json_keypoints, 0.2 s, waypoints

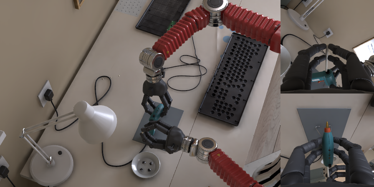R 578 -357 73, 9 39 -92, -74 65 20, 22, tips 18 -18 146, 18 21 146, -18 22 146, -18 -19 146. L 668 -262 136, 70 -72 -3, -41 -42 81, 2, tips 18 9 146, 18 -10 146, -18 -10 146, -18 8 146. Camera 937 523 1671, -17 -52 -84, -92 39 -5
{"right": {"points": [566.7, -403.1, 182.8, 593.2, -370.5, 68.4, 562.1, -343.2, 76.7], "thumb": [18.3, -17.5, 145.6], "index": [18.4, 20.6, 145.8], "middle": [-18.4, 22.3, 146.2], "ring": [-18.4, -19.4, 145.6]}, "left": {"points": [584.6, -176.3, 139.1, 663.7, -267.0, 144.8, 672.7, -257.6, 126.8], "thumb": [18.4, 8.6, 145.8], "index": [18.4, -9.6, 145.6], "middle": [-18.4, -10.2, 146.0], "ring": [-18.4, 8.3, 146.1]}}

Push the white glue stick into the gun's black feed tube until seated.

{"right": {"points": [566.5, -403.4, 183.2, 587.7, -366.0, 70.3, 567.4, -348.1, 75.7], "thumb": [18.4, 18.5, 122.9], "index": [18.4, -29.2, 110.5], "middle": [-18.4, -28.9, 109.8], "ring": [-18.4, 28.6, 112.6]}, "left": {"points": [582.8, -177.4, 138.1, 662.4, -267.6, 143.2, 670.5, -259.2, 127.0], "thumb": [18.4, 0.2, 142.0], "index": [18.4, 1.5, 140.6], "middle": [-18.4, 1.6, 141.0], "ring": [-18.4, -1.9, 141.7]}}
